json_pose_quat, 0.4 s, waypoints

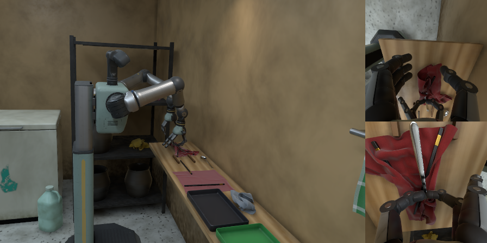R 495 41 40, -9 0 -100, -99 -11 9, 0, tips 0 -10 128, 23 92 138, 0 7 130, -23 94 137. L 488 221 91, 1 -1 -100, 100 -2 1, 59, tips 0 39 145, 23 -38 147, 0 -38 147, -23 -38 146. Base. Camera -91 -1903 691, 29 93 -23, 96 -29 6
{"right": {"position": [0.495, 0.041, 0.040], "rotation": [0.032, 0.743, -0.668, -0.034], "gripper": 0.000, "thumb": [0.000, -0.010, 0.128], "index": [0.023, 0.092, 0.138], "middle": [0.000, 0.007, 0.130], "ring": [-0.023, 0.094, 0.137]}, "left": {"position": [0.488, 0.221, 0.091], "rotation": [0.005, 0.714, 0.700, 0.000], "gripper": 0.059, "thumb": [0.000, 0.039, 0.145], "index": [0.023, -0.038, 0.147], "middle": [0.000, -0.038, 0.147], "ring": [-0.023, -0.038, 0.146]}, "base": [0.000, 0.000, 0.000]}

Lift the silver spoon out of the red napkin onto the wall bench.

{"right": {"position": [0.496, 0.040, 0.043], "thumb": [0.000, -0.009, 0.127], "index": [0.023, 0.094, 0.136], "middle": [0.000, 0.003, 0.127]}, "left": {"position": [0.488, 0.221, 0.090], "gripper": 0.060, "thumb": [0.000, 0.040, 0.145], "index": [0.023, -0.037, 0.147]}}
